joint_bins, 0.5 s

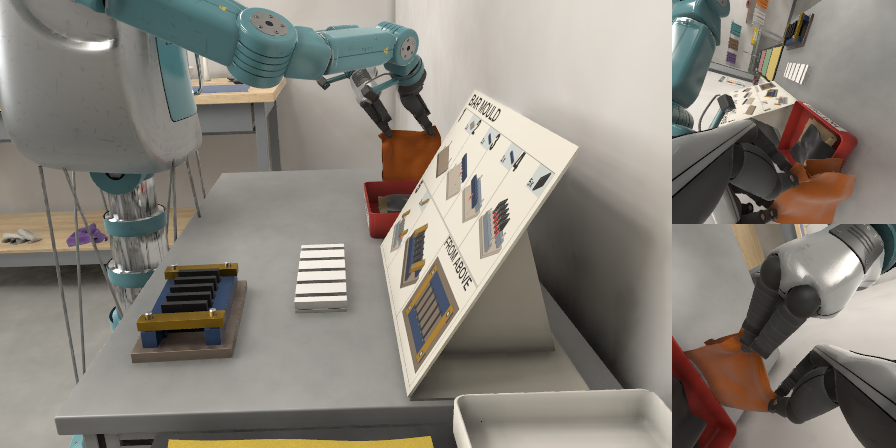R joints 66 6 -63 56 67 -47 -62, 624 34 153, 50 0 -87, 0 100 0, 0, tips 16 36 125, 17 50 125, 6 45 63. L joints 60 28 -69 93 58 -48 -41, 537 32 152, 50 0 -87, 0 100 0, 0, tips 15 -38 124, 17 -52 126, 7 -45 63. Torso joints 372. Base. Camera 431 -1169 383, -1 94 -34, 100 -1 -3

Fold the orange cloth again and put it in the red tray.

123 143 129 140 127 127 127 1 128 129 127 128 127 127 128 128 128 126 110 126 114 122 134 130 0 128 128 128 128 128 128 128 128 128 128 128 128 128
